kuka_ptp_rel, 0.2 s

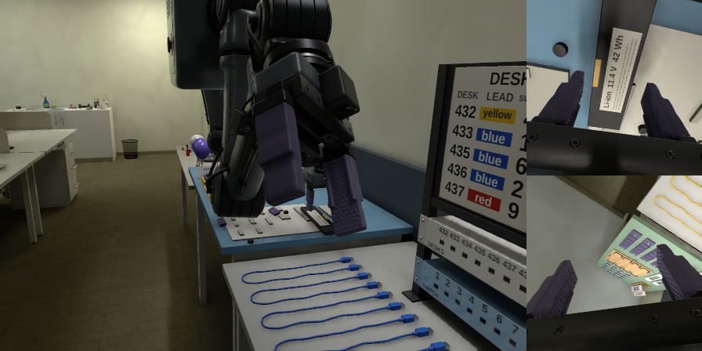R joints -6 6 94 134 4 -98 -44, -14 -706 389, -10 -67 -74, 75 43 -49, 94. L joints 4 10 -37 95 55 -99 73, 388 156 67, 0 8 -100, -100 -1 0, 68. Torso joints 625. Base. Camera -141 -980 490, 27 93 -25, 96 -27 1

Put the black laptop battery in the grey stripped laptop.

L: PTP_REL {A1 -0.15, A2 -0.60, A3 0.53, A4 -0.97, A5 -0.14, A6 0.75, A7 -0.43}
